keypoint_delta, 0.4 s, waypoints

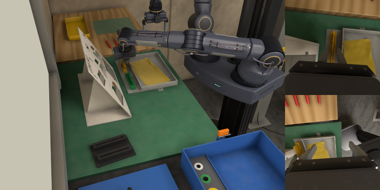R 62 641 1408, 0 100 0, 96 0 28, 110. L -112 732 1253, -14 87 48, 96 0 28, 28. Base. Camera 783, -1 61 79, 100 1 0

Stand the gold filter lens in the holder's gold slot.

R500500500 L530456483521500505478499493 B500500500
